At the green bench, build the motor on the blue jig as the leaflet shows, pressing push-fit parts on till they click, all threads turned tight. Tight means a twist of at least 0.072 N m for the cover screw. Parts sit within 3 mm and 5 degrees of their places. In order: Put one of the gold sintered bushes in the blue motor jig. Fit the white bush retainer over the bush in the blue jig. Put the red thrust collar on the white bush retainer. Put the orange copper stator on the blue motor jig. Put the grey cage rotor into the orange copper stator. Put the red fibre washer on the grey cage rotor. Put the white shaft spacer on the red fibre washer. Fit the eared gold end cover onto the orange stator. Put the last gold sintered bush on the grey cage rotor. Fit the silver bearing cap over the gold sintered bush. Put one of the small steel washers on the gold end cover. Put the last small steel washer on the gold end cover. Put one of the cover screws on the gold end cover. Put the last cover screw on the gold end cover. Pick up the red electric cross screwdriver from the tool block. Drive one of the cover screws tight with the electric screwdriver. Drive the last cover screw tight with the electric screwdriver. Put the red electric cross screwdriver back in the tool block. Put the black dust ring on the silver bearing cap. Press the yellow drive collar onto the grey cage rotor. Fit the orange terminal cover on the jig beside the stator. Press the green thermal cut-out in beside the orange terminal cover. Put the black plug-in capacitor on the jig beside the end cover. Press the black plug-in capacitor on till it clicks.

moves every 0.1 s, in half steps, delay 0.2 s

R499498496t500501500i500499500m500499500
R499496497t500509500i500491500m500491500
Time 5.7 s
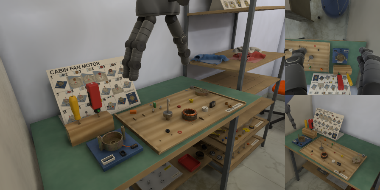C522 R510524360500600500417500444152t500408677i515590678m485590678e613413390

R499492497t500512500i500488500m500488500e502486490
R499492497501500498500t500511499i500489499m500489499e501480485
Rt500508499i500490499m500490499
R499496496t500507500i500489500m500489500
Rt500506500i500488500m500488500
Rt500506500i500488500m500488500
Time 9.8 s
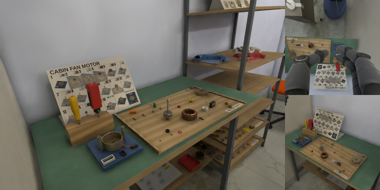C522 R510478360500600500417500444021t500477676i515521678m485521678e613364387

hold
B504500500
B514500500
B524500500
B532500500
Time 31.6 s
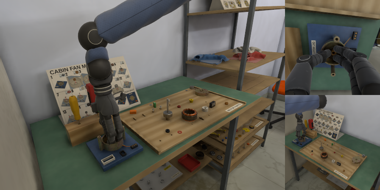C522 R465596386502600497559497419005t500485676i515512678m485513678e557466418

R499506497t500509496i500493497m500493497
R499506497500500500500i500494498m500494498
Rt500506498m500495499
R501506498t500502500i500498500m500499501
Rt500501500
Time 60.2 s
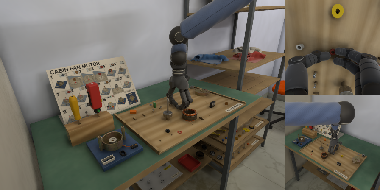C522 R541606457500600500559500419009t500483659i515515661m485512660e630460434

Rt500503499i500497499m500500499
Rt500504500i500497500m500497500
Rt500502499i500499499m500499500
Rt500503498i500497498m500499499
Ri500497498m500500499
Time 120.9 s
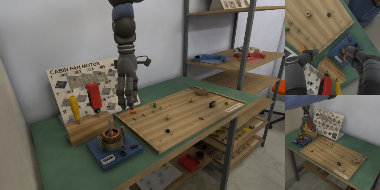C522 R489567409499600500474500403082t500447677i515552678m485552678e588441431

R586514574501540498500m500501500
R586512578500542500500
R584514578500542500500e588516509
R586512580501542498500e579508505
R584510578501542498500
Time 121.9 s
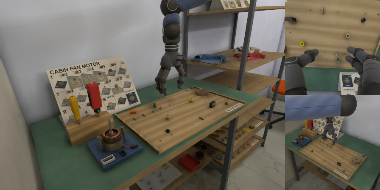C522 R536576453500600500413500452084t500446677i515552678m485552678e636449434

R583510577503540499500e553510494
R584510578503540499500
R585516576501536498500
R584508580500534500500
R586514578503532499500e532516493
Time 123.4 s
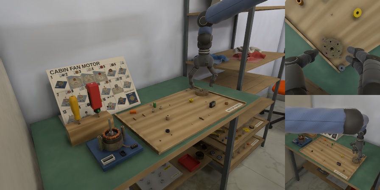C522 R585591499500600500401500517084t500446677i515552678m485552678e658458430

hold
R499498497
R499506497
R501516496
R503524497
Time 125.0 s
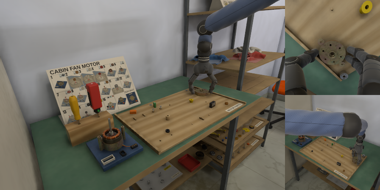C522 R586601498500600500401500517083t500447677i515552678m485552678e655464430

R503496499t500512499i500490500m500490500
Rt500514498i500489499m500489499
Rt500517497i500486498m500486498
Rt500519497i500484498m500485498
Rt500523495i500481497m500481497
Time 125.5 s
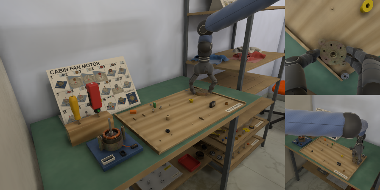C522 R586601499500600500402500518070t500454676i515547678m485546678e655464430

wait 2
R498482495500498500500
R493466491
R480456478500494500500e500482500
R463456461500488500500e492478504
R443460445500484500500e483482506
R427466431500480500500e479488505
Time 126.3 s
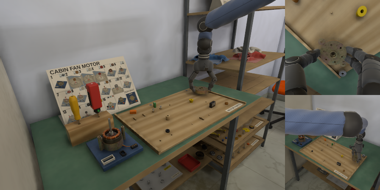C522 R583595496500600500401500514070t500454676i515547678m485546678e657459430

R417470423500476500500e469490508
R415472418500472500500e465492508
R414472415498470499500e459494508
R412472415497468501500e454490509
R413472417498466499500e443488511
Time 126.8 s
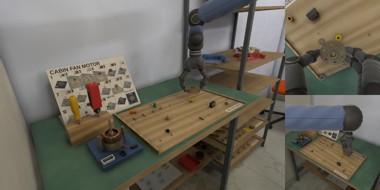C522 R563587477500600501400500493070t500454676i515547678m485546678e650455432

R414472415500464500500e440488512
R413472417500462500500e439492510
R412472415497462501500e435490508
R412474415497462501500e431490507
R413472417500462500500e426486505
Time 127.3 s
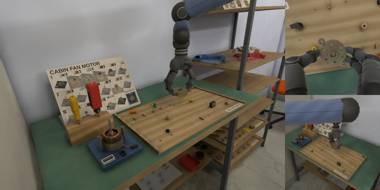C522 R540581455500600501408500461070t500454676i515547678m485546678e635451434

R415474418500460500500e425492502
R415474418500460500500e421490501
R414472415498460499500e416488497
R412472415497462501500e413486494
R415476413498464499500e414490492
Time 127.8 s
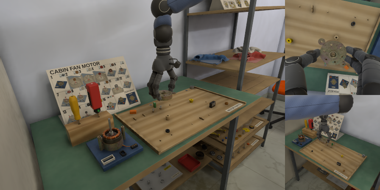C522 R516574434500600500428500430070t500454676i515547678m485546678e614446435

R412468419500464500500e407482487
R414476415500464500500
R413474417499466502500
R413472417499468502500
R415472418500472500500e408486473
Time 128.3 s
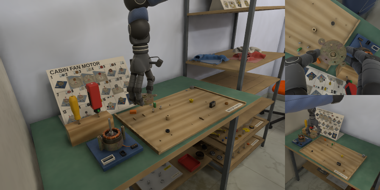C522 R495569414500600500453500412070t500454676i515547678m485546678e594443432

R417476418500474500500e399464463
R420480422500478500500e399454457
R431490432499482502500e416474461
R449508447499488502500
R469520469499492502500
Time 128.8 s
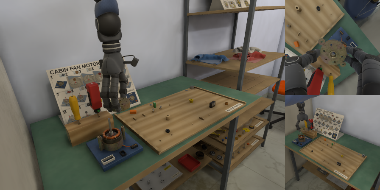C522 R472563393500600500477500403070t500454676i515547678m485546678e567435423

R487526484
R498518495500498500500
hold
R499496496
hold
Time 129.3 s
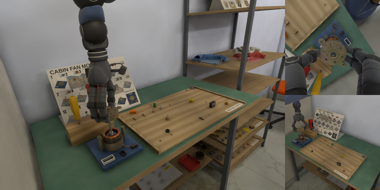C522 R464568386500600500485500401070t500454676i515547678m485546678e558438419

R499498496
R501506496502500501500
R504512495
R504516495503500499500
R501518496
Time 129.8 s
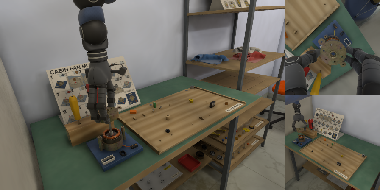C522 R465569385500600500485500401070t500454676i515547678m485546678e558439419

R499516496
R501510496
R501506498
R501506498
R499506496
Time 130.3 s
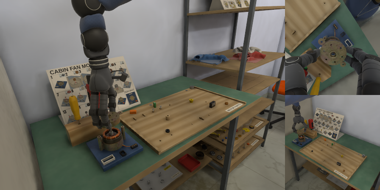C522 R465574385500600501485501401070t500454676i515547678m485546678e557442419

R499506496
R499508497
R499512497
R499514496
R499516496
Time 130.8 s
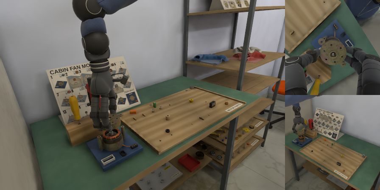C522 R465577385500600501485501401070t500454676i515547678m485546678e556444419

R499520497e489512494
R499520497e489512494
R499518497
R499518496
R501516496
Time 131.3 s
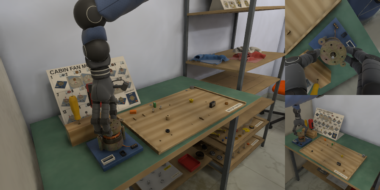C522 R465582385501600501485501401070t500454676i515547678m485546678e555447418

R499508497
R499506497
R499504496
hold
hold
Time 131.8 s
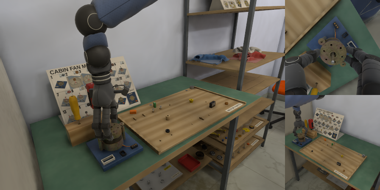C522 R465586385500600501485501401070t500454676i515547678m485546678e554449418

R501498498
hold
hold
hold
R499498496501498498500
hold
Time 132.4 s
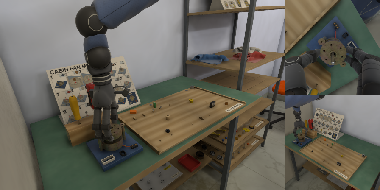C522 R465586385500600501485501401070t500454676i515547678m485546678e554450418

R499498497
R499500497
R499500497
R499502497
hold
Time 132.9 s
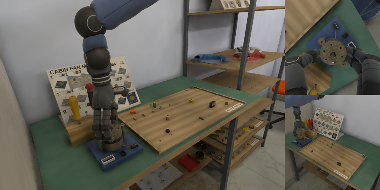C522 R465587385501600501486501401070t500454676i515547678m485546678e554450418

R501502496
hold
hold
R499500496
hold
hold
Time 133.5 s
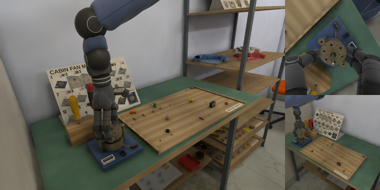C522 R465587385501600502486502401070t500454676i515547678m485546678e553450418

R499500497
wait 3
R499502496t500528493i500477496m500477496
R501504496t500529492i500475495m500476495
R501506496t500530492
R499508496
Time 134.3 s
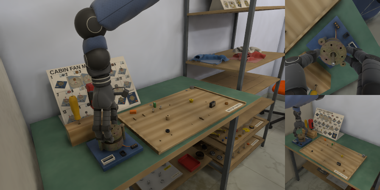C522 R465588385501600502485502401070t500454676i515547678m485546678e553450417

R499506497
R499508497
R499510497
R499514497
R499516497
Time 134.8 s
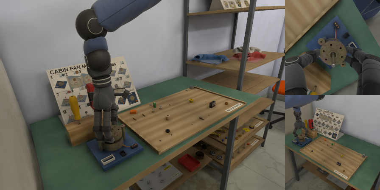C522 R465588385501600501486501401070t500454676i515546677m485545677e554451418

R499516497
R499516496
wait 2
R499506497t500516497i500488499m500488499
R499500497t500501500i500500501m500500501
R499498497t500499501i500501501m500501501
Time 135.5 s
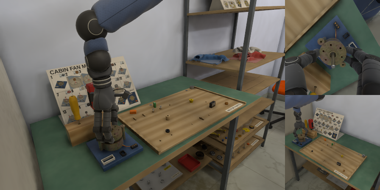C522 R465589385501600501486501401070t500453675i515545677m485545676e554452418

Rt500498501i500502501m500503501
Rt500497501i500503501m500503501
Rt500497500i500503500m500503500
Ri500503500
Rm500502500
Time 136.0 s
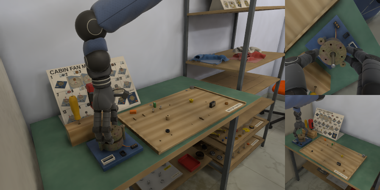C522 R465589385501600501486501401077t500449677i515549678m485548678e553451418

R501496498t500499500
R501482498
R501462498t500505500i500496500m500496499
R506444500500498500500t500511491i500488489m500488488e514464507
R521434508500496500500t500512488i500488488m500488487e526454512
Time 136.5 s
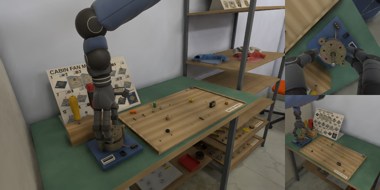C522 R465585385501600501485501401080t500448676i515551678m485550678e554449418

R546434521500492500500t500512484i500487484m500488485e551454523
R571440534498490499500t500510489i500489490m500489491e574454531
R592462544499488497500t500507494i500489494m500489495e588464534
R600476552501486498500t500504498i500491498m500491498e600476536
R602492552498486499500t500503500i500489500m500489500e601488533
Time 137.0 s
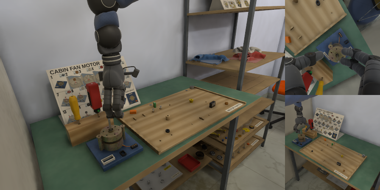C522 R480570393500600501493501400040t500467659i515530660m485529660e571436425

R600498552498486499500t500504500i500495500m500495500e600490528
R602506548499484497500t500506500i500495500m500495500e600494524
R602510548501482498500i500497500m500497500e603496521
R601514550500482500500t500504500e605500517
R602514552500482500500t500504500
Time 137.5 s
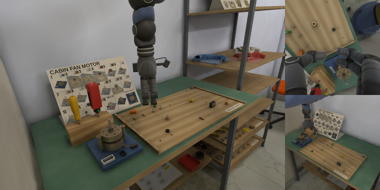C522 R508571407500600501508501400024t500474658i515520660m485520660e599433432

R603516550500482500500t500505500
R601516550501482498500t500500501e602504506
R601516550501482498500t500503499i500496499m500497499e596502501
R600514552500480500500t500502500i500499500m500500501e599504496
R602514552500480500500t500505498i500497499m500497499e601506492
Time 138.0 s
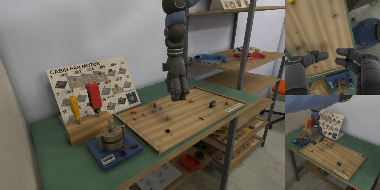C522 R533575420500600501523501403019t500477659i515519660m485518660e621433434

R603516550500482500500t500501500i500502500m500501500e598508489
R603516550500482500500
R601516550500484500500t500499501
R597516548501484498500e610546479
R597514550503484499500e619580471
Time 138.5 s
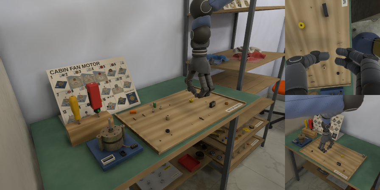C522 R563581436499600500541500409015t500480658i515518660m485518660e654435430

R601516550503486499500e615574465
R603516550500486500500e596542465
R597514550500488500500e573514469
R590516546501490498500e561506473
R575522538503492499500e547520477
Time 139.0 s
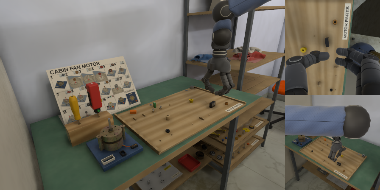C522 R588585449499600500553500415016t500480658i515519660m485518660e678447423

R560528528502492501500e541534481
R538530518e521532490
R521530508e503520499
R506520500501498498500e495514502
hold
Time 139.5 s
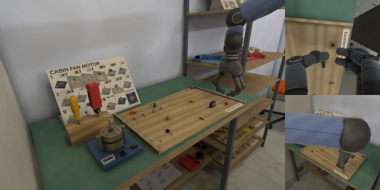C522 R605594457499600500558500419016t500480658i515519660m485518660e690453417

hold
hold
R499506497502502501500
R499518497
R499526497
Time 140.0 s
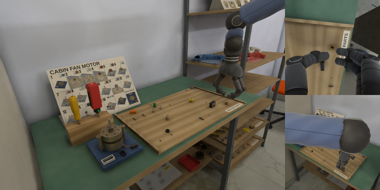C522 R605595457500600500558500419016t500480658i515519660m485518660e690454417

R497528497
R499526496
R501522496
R499516497
R499510497
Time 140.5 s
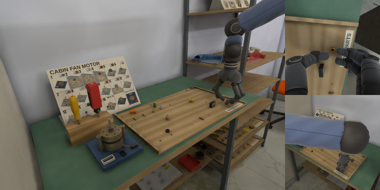C522 R605603457500600500558500419016t500480658i515519660m485518660e687457418

hold
R499500496
R499498497
hold
hold
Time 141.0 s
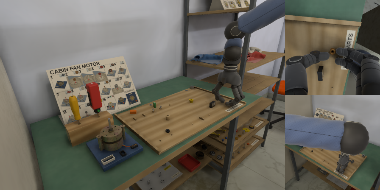C522 R605605457500600500558500419016t500480658i515519660m485518660e687458419

hold
Rt500502500
Rt500503499i500499499m500499499
R501496498t500505500i500495500m500495500
hold
Rt500503501
Rt500498500i500501500m500495500
hold
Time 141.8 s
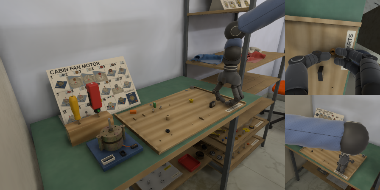C522 R605605458500600501558501419008t500484659i515516660m485514660e687458419

Rm500495500
Rt500501500i500499500m500499500
Rt500503499i500498499
Rt500504500i500497500m500497500
Rt500505500i500495500m500497500
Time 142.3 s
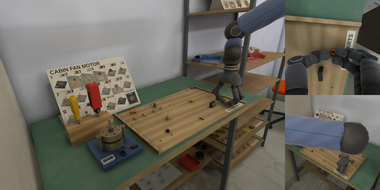C522 R605605458500600500558500419007t500484658i515516660m485509660e687458419

Rt500501500i500499500m500499500
Rt500502498i500498498m500500499
hold
Rt500503498i500495498m500498499
hold
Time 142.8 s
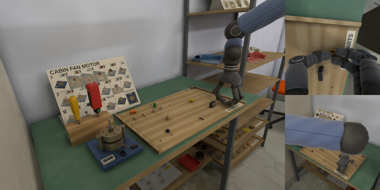C522 R605605458500600500558500419005t500485659i515517660m485507659e687458419

Rm500499500
R499494496i500495498
R498484495
R493470495
R477460487e489484507
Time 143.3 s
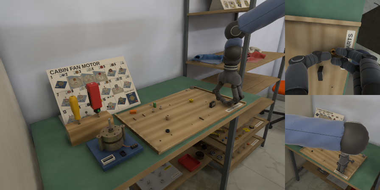C522 R604604457500600500558501419004t500485659i515516661m485506659e687457418

R458456476
R435458463
R420466456
R406470449
R399472444e424496532
